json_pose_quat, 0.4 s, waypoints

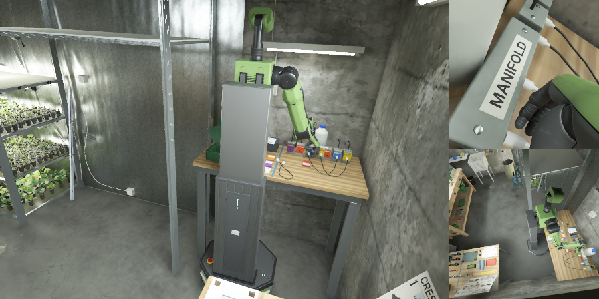R 444 -360 926, 4 29 -96, -19 -94 -29, 26, tips 15 27 124, 24 67 125, 7 67 125, -10 40 66. Base. Camera -1387 -258 1688, 88 25 -40, 29 -96 4
{"arm": {"position": [0.444, -0.360, 0.926], "rotation": [0.148, -0.984, 0.099, -0.007], "gripper": 0.026, "thumb": [0.015, 0.027, 0.124], "index": [0.024, 0.067, 0.125], "middle": [0.007, 0.067, 0.125], "ring": [-0.010, 0.040, 0.066]}, "base": [0.000, 0.000, 0.000]}

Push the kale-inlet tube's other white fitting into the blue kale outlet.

{"arm": {"position": [0.446, -0.358, 0.926], "rotation": [0.148, -0.984, 0.095, -0.018], "thumb": [0.015, 0.026, 0.124], "index": [0.024, 0.068, 0.125], "middle": [0.007, 0.068, 0.126]}}
